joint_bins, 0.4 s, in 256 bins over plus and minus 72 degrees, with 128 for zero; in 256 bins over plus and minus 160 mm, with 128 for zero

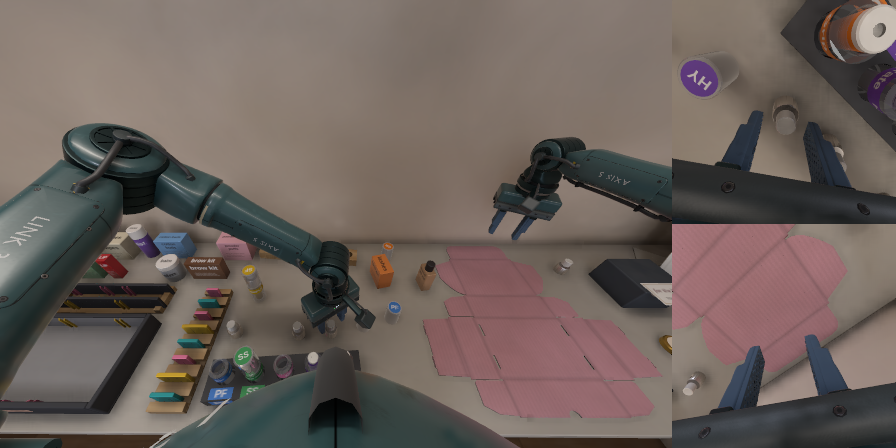R joints 91 57 -97 69 -87 84 -142, 534 -435 1007, 0 0 -100, 44 90 0, 42. L joints 98 8 -125 106 -92 56 -51, 352 11 896, 0 1 -100, -55 84 1, 42. Torso joints 468. Base. Head 0 41. Camera 113 0 1404, 75 0 -66, 0 -100 0

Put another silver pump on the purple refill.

128 128 128 128 128 128 128 97 121 126 124 123 122 124 130 97 128 128 128 128 128 128
